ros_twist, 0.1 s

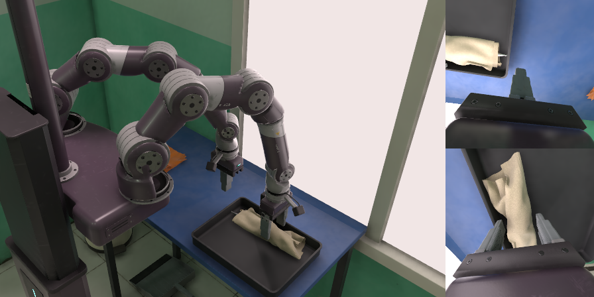R 396 -340 48, 0 0 -100, -100 -2 0, 67. L 400 -142 92, 0 0 -100, -2 100 0, 0. Base. Camera -444 -913 1041, 60 56 -58, 69 -72 1

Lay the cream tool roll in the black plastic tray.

right_twist: {linear: {x: 0.000, y: 0.000, z: -0.028}, angular: {x: 0.00, y: 0.00, z: 0.00}}
right_gripper: {position: 0.067}
left_twist: {linear: {x: 0.000, y: 0.000, z: 0.000}, angular: {x: 0.00, y: 0.00, z: 0.00}}
left_gripper: {position: 0.000}
cmd_vel: {linear: {x: 0.000, y: 0.000}, angular: {z: 0.00}}
